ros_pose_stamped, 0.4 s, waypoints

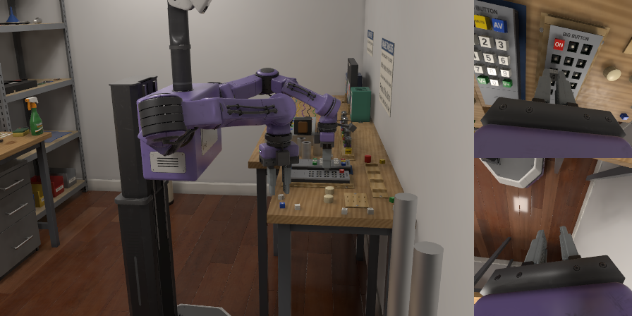R 380 -246 142, 0 0 -100, 92 38 0, 28. L 495 248 62, 0 0 -100, 2 -100 0, 15. Base. Camera 524 -1441 589, -20 94 -29, 98 20 -3
right_pose: {position: {x: 0.3802, y: -0.2457, z: 0.1418}, orientation: {x: -0.556, y: -0.831, z: 0.000, w: 0.000}}
right_gripper: {position: 0.0279}
left_pose: {position: {x: 0.4948, y: 0.2478, z: 0.0616}, orientation: {x: 1.000, y: 0.011, z: 0.001, w: 0.001}}
left_gripper: {position: 0.0147}
base: {forward: 0.0000, left: 0.0000, turn_left: 0.000}

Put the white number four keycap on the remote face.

right_pose: {position: {x: 0.3802, y: -0.2456, z: 0.1417}, orientation: {x: -0.556, y: -0.831, z: 0.000, w: 0.000}}
left_pose: {position: {x: 0.4946, y: 0.2472, z: 0.0566}, orientation: {x: 1.000, y: 0.012, z: 0.001, w: 0.001}}
left_gripper: {position: 0.0003}
